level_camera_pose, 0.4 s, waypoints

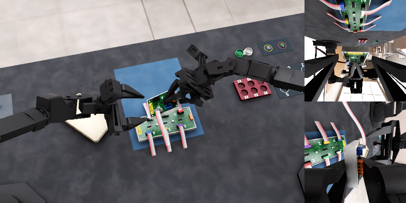R 81 806 425, -75 65 -15, -64 -76 -11, 16. L 10 816 405, 92 35 19, -20 -3 98, 66. Camera 959, 4 89 46, 100 -4 0
R520701356425565485436424489016 L503704351592535519480497598066

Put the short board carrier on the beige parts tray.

R520701356425565485436424489012 L508707352594530518481500598066
